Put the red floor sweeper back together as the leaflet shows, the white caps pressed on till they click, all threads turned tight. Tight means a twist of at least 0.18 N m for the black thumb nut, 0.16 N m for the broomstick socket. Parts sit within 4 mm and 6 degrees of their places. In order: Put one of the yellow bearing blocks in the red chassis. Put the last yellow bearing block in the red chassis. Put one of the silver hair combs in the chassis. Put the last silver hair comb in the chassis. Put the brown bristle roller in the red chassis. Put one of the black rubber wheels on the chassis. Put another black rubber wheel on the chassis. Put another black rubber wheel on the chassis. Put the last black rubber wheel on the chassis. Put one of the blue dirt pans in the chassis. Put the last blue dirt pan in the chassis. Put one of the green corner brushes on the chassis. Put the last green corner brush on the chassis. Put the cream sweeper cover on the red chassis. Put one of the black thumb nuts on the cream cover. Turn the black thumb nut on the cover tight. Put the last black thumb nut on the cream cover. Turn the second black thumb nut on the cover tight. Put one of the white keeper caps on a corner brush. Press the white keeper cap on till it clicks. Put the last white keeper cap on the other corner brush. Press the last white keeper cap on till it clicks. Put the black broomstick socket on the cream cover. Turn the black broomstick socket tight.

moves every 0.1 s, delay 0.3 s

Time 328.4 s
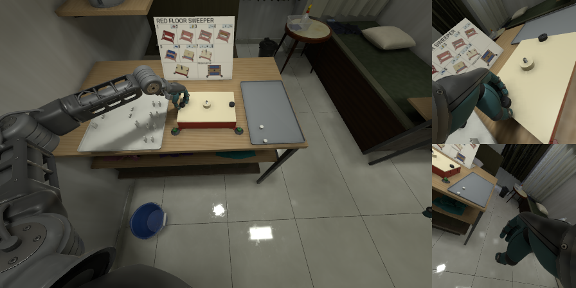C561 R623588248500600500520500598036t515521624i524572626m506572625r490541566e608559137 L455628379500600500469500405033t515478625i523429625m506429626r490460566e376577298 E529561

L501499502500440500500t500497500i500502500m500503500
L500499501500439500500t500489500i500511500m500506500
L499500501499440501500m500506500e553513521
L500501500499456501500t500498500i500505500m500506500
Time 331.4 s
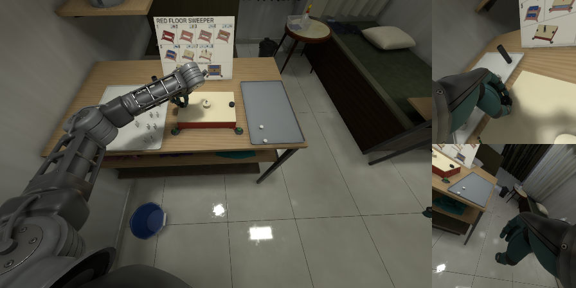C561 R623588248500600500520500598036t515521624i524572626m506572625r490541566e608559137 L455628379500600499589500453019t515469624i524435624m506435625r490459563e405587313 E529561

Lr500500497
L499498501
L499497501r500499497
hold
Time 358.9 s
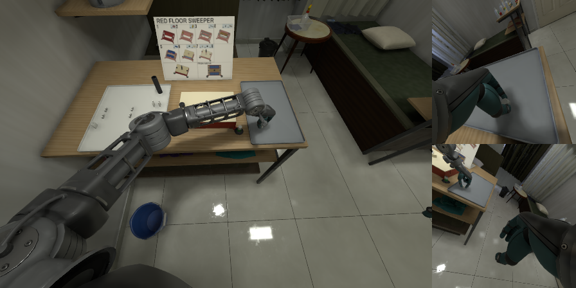C561 R623588248500600500520500598036t515521624i524572626m506572625r490541566e608559137 L553636356500600500416500445005t515469624i516441626m507456565r490458558e446591314 E529561

L445486497500477501500t502490498i502510497e453495505
L442493497499476500500t501489497i502512496m500499499r500500499e453499501
L442497497499476500500t501487496i502513495m500499498
L442497497499476501500t501486496i502514495
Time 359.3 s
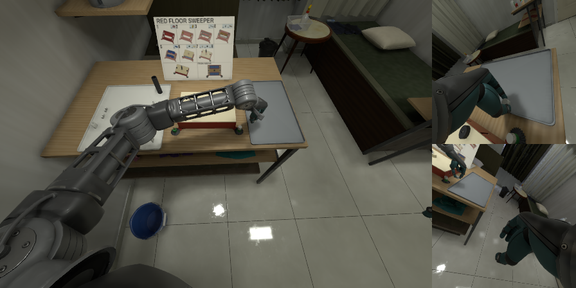C561 R623588248500600500520500598036t515521624i524572626m506572625r490541566e608559137 L536626355500600501432500427005t515469624i516441626m507456565r490458558e430587316 E529561

L442498497499475501500t502484495i503515494r500499499
L442498498500475501500
L442499498500475501500i502514495
L442498498499476501500e464491490
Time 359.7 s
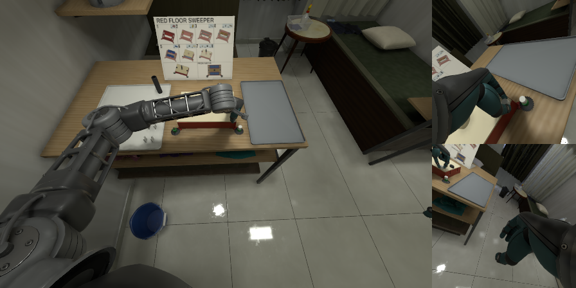C561 R623588248500600500520500598036t515521624i524572626m506572625r490541566e608559137 L509624354500600500466500406005t515468624i517442626m507455563r490457556e412587315 E529561

L442498497499476501500
L442498498499475501500
L442499498499475501500
L442498498499476501500
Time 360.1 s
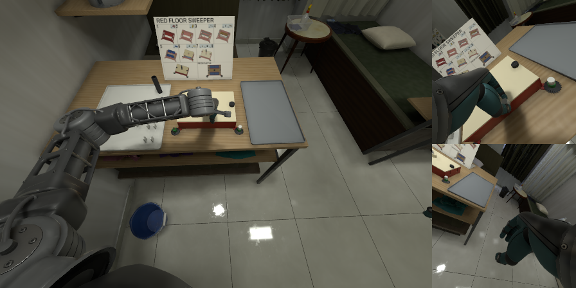C561 R623588248500600500520500598036t515521624i524572626m506572625r490541566e608558137 L488623353500600500495500400005t515468624i516442626m507455563r490457556e397584310 E529561

L443500498500476501500
L444503498500476501500
L451509497500479501500t502486496i502513495
L460514498499484500500t502488497i502512496
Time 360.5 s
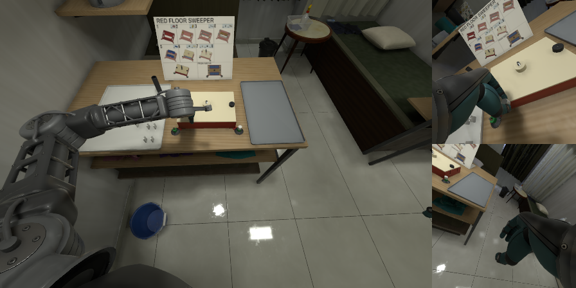C561 R623588248500600500520500598036t515521624i524572626m506572625r490541566e608559137 L464622352500600500530500405005t515468624i516442626m507455563r490457556e383581303 E529561

L475518499499490500500t501492498i501508498
L488518500500495500500t501492498i501507498r500501501
L497513500500498501500m500500501
hold
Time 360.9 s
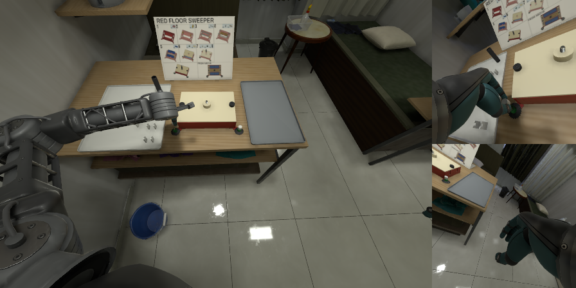C561 R623588248500600500520500598036t515521624i524572626m506572625r490541566e608559137 L447629351500600499552499415005t515468624i516441626m507455563r490457556e374578297 E529561

hold
hold
L500501500
L501503500t501493498m500501501r500500501
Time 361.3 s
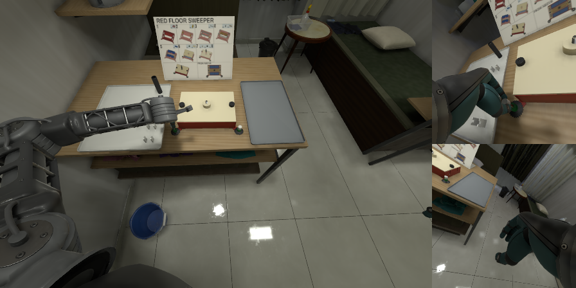C561 R623588248500600500520500598036t515521624i524572626m506572625r490541566e608559137 L446631351499600499553500415005t516468624i516441626m507455564r490458557e374579297 E529561

L501505500
L501506500
L500505500
L500504500
L500503500
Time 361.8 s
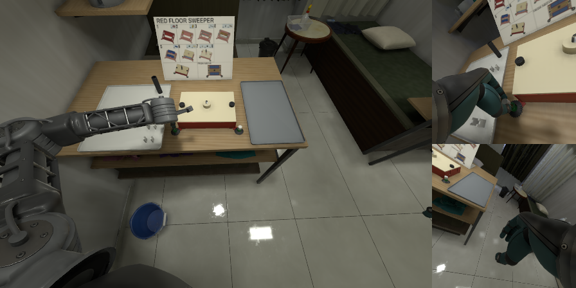C561 R623588248500600500520500598036t515521624i524572626m506572625r490541566e608559137 L447632351499600499553500415005t516469624i516441626m507456565r490458558e375579297 E529561

L500503500
L500504500
L500505500
L500505500
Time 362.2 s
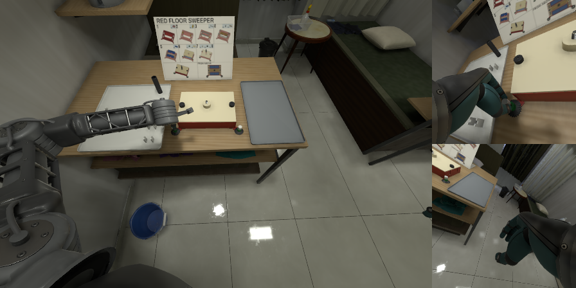C561 R623588248500600500520500598036t515521624i524572626m506572625r490541566e608559137 L447634351499600499553500415005t516469624i516441626m507456565r490458558e375580297 E529561

L500504500
hold
hold
hold
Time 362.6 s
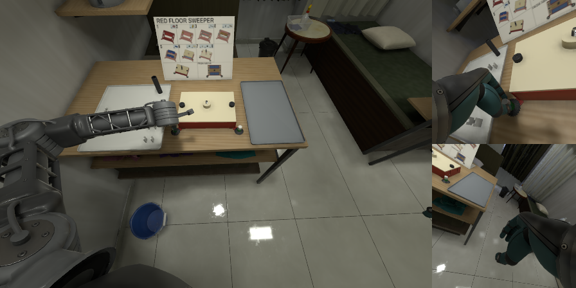C561 R623588248500600500520500598036t515521624i524572626m506572625r490541566e608559137 L447636351499600499553500415005t516469624i516441626m507456565r490458558e375580297 E529561

Lt500495499i501505499
Lt500499500i500501500
Lt500502500i500498500
Lt500504500i499496500
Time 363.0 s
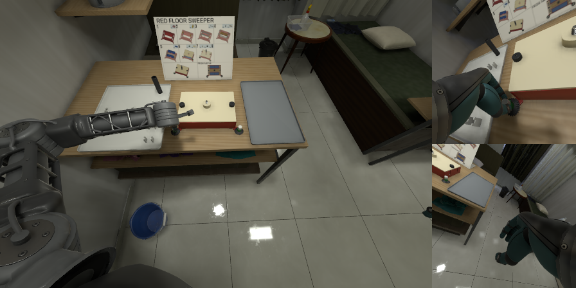C561 R623588248500600500520500598036t515521624i524572626m506572625r490541566e608559137 L447636351499600499553500415005t516469624i516441626m507456565r490458558e375580297 E529561

Lt500505500i499495500
Lt500503500i499495500
Lt500499500m500499503r500501504
Lm500500504r500501505
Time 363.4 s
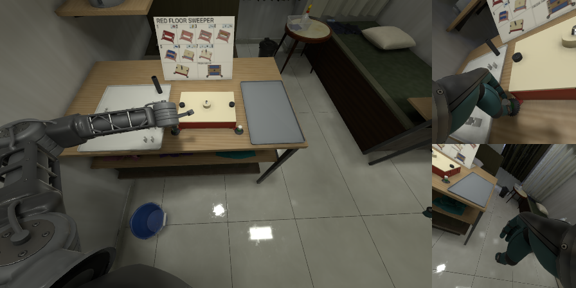C561 R623588248500600500520500598036t515521624i524572626m506572625r490541566e608559137 L447636351499600499553500415011t515473625i515437626m507456565r490458558e375580297 E529561

Lr500501505
Lm500500502r500501504
L500499500i500500499m500500502r500501503
L500497499
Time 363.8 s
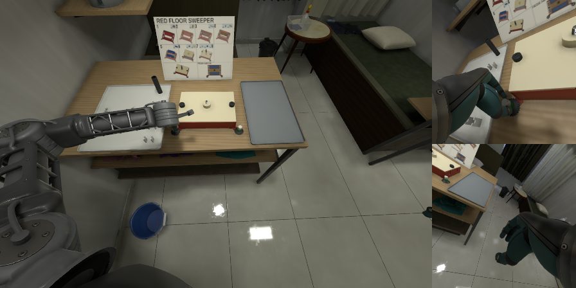C561 R623588248500600500520500598036t515521624i524572626m506572625r490541566e608559137 L447636351499600499553500415012t516472625i515434626m507456568r490459563e375580297 E529561

L500495498500500499500m499500502r500500501
L500494498m499500502
L500494499m500500502
L500494500501500500500m500500502
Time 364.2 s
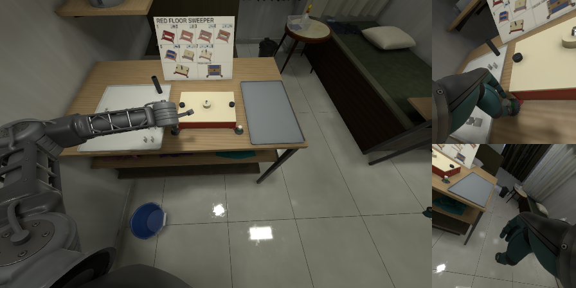C561 R623588248500600500520500598036t515521624i524572626m506572625r490541566e608559137 L447635350500600499553500415012t516472625i515434625m507456570r490460565e375580296 E529561

L500494500m500500502
L500496500m500500502e500495501
Li500501500
hold
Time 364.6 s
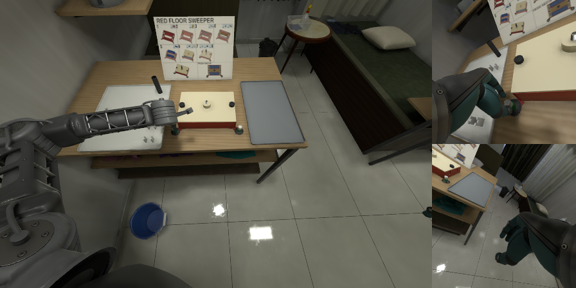C561 R623588248500600500520500598036t515521624i524572626m506572625r490541566e608559137 L447632350500600500553500415012t516472625i515433625m506456573r490459566e374579296 E529561

Lt499496500i500503500
Lt499494500i500504500
Li501504500
Lt500495500i500505500
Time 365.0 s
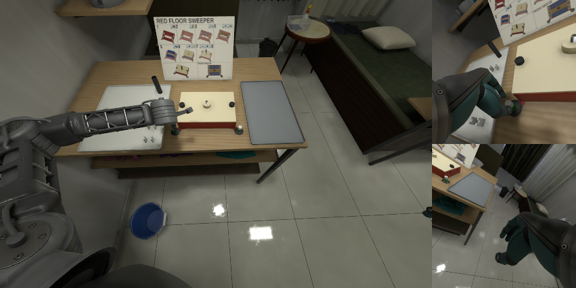C561 R623588248500600500520500598036t515521624i524572626m506572625r490541566e608559137 L447632350500600500553500415011t515471625i515434625m506456574r490459566e374578297 E529561

Lt500495500i500504500
Lt500495500i500505500
Lt500495500i500505500
Lt500495500i500505500
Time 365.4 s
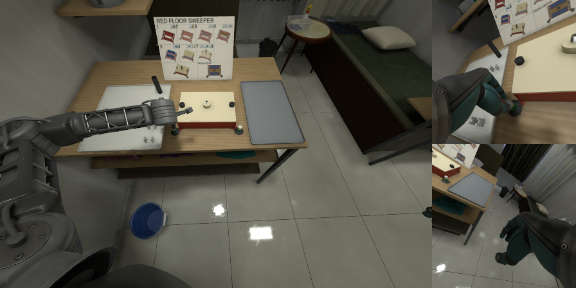C561 R623588248500600500520500598036t515521624i524572626m506572625r490541566e608559137 L447632350500600500553500415001t515465625i516440625m506456574r490459566e374578297 E529561

Lt500495500i501505500
L500502500t500497500i501505500
L500504500t501494498i501505498
L500505500t501489496i502510496m500500497r500500497
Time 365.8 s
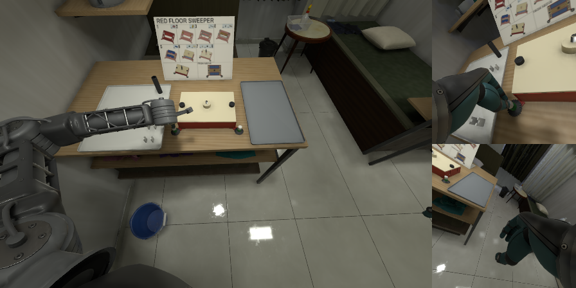C561 R623588248500600500520500598036t515521624i524572626m506572625r490541566e608559137 L447632350500600500553500415000t515459625i516445626m506456574r490459566e374578297 E529561

L500505500t501491497i501507497
L500508500t501490497i501508497m500500497r500500497
L500510499m500500497r500500497
L500512499m500500497
